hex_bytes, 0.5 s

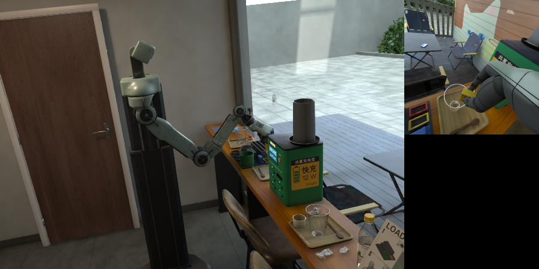R 317 684 1844, 20 94 27, 81 0 -59, 6, tips 20 38 149, 21 73 150, 8 54 79, -14 50 70. Base. Camera 881, -3 31 95, 99 11 0

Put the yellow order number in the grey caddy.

C8F5469CF9D88072D1FFF800800800800800800800800800800800800800800800
